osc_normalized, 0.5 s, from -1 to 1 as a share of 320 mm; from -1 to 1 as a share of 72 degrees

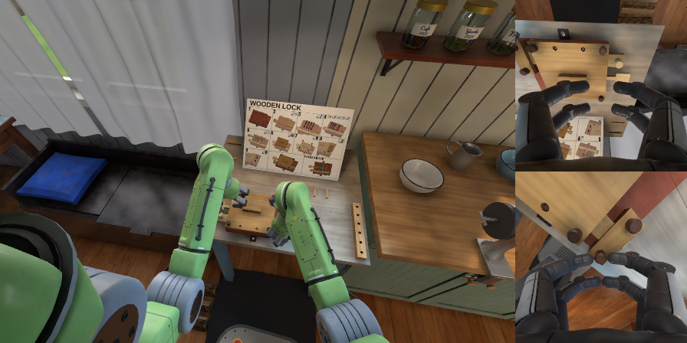R 457 11 864, 0 0 -100, 75 -66 0, 17, tips 17 -17 131, 18 16 131, -18 9 127, -18 -8 128. L 495 213 960, 17 1 -98, -8 100 -1, 30, tips 18 23 130, 18 -23 130, -18 -23 131, -18 23 131. Base. Camera 107 19 1646, 61 15 -78, 24 -97 0

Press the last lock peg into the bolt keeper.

[-0.001, 0.000, 0.002, 0.000, 0.000, 0.000, 0.62, 0.003, 0.002, 0.000, 0.000, 0.005, 0.000, 0.000, 0.017, 0.006, 0.000, -0.019, 0.006, 0.000, 0.000, 0.000, 0.000, 0.000, 0.000, 0.52, 0.000, 0.000, 0.000, 0.000, 0.000, 0.000, 0.000, 0.000, 0.000, 0.000, 0.000, 0.000, 0.000, 0.000, 0.000]
